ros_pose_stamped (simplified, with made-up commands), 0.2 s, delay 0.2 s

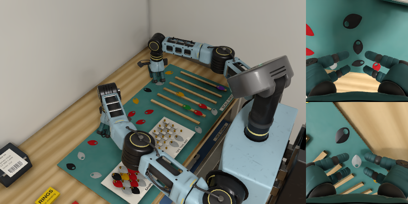R 605 -386 31, 2 3 -100, 69 -72 0, 28, tips 19 -22 109, 19 22 110, -19 22 109, -19 -22 109. L 594 -2 42, 3 0 -100, -3 100 0, 29, tips 19 22 109, 19 -23 110, -19 -22 109, -19 21 109. Base. Camera 6 647 1023, 37 -62 -69, -87 -50 -2
right_pose: {position: {x: 0.6054, y: -0.3861, z: 0.0309}, orientation: {x: -0.927, y: -0.374, z: -0.014, w: 0.008}}
right_gripper: {position: 0.0279}
right_thumb: {thumb_x: 0.0186, thumb_y: -0.0224, thumb_z: 0.1092}
right_index: {index_x: 0.0186, index_y: 0.0218, index_z: 0.1095}
right_middle: {middle_x: -0.0186, middle_y: 0.0218, middle_z: 0.1090}
right_ring: {ring_x: -0.0186, ring_y: -0.0223, ring_z: 0.1090}
left_pose: {position: {x: 0.5935, y: -0.0020, z: 0.0423}, orientation: {x: -0.017, y: 1.000, z: -0.001, w: 0.014}}
left_gripper: {position: 0.0288}
left_thumb: {thumb_x: 0.0186, thumb_y: 0.0224, thumb_z: 0.1095}
left_index: {index_x: 0.0186, index_y: -0.0226, index_z: 0.1095}
left_middle: {middle_x: -0.0186, middle_y: -0.0220, middle_z: 0.1093}
left_ring: {ring_x: -0.0186, ring_y: 0.0213, ring_z: 0.1086}
base: {forward: 0.0000, left: 0.0000, turn_left: 0.000}

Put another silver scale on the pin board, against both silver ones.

right_pose: {position: {x: 0.6052, y: -0.3860, z: 0.0310}, orientation: {x: -0.927, y: -0.374, z: -0.014, w: 0.008}}
right_gripper: {position: 0.0284}
right_thumb: {thumb_x: 0.0186, thumb_y: -0.0230, thumb_z: 0.1096}
right_index: {index_x: 0.0186, index_y: 0.0217, index_z: 0.1094}
right_middle: {middle_x: -0.0186, middle_y: 0.0217, middle_z: 0.1091}
right_ring: {ring_x: -0.0186, ring_y: -0.0215, ring_z: 0.1093}
left_pose: {position: {x: 0.5989, y: 0.0010, z: 0.0306}, orientation: {x: -0.052, y: 0.998, z: 0.004, w: 0.018}}
left_gripper: {position: 0.0286}
left_thumb: {thumb_x: 0.0186, thumb_y: 0.0224, thumb_z: 0.1094}
left_index: {index_x: 0.0186, index_y: -0.0223, index_z: 0.1094}
left_middle: {middle_x: -0.0186, middle_y: -0.0221, middle_z: 0.1092}
left_ring: {ring_x: -0.0186, ring_y: 0.0214, ring_z: 0.1085}
base: {forward: -0.0002, left: 0.0002, turn_left: 0.000}
